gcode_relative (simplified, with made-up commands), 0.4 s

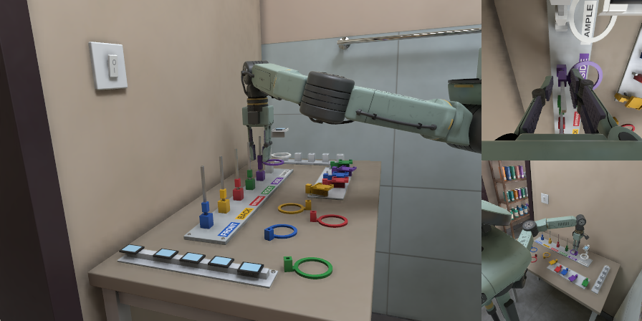R 779 -59 92, 0 0 -100, -100 -5 0, 30. Base. Camera 364 935 324, 42 -88 -22, -90 -42 -5

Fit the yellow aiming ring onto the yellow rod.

G91 G1 X0.1 Y0.1 Z28.4
